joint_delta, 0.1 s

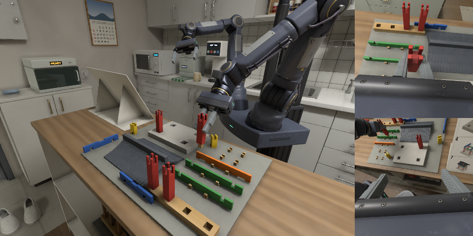R joints -33 -4 -25 105 25 59 123, 410 -109 1202, 29 70 -66, 83 -53 -19, 110. L joints 34 7 30 128 77 -43 111, 449 372 1032, 59 48 -65, 63 -77 0, 21. Torso joints 527. Base. Camera 610 846 1269, -16 -91 -38, -99 17 1

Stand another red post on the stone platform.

L453547571516528388548479 B500500500
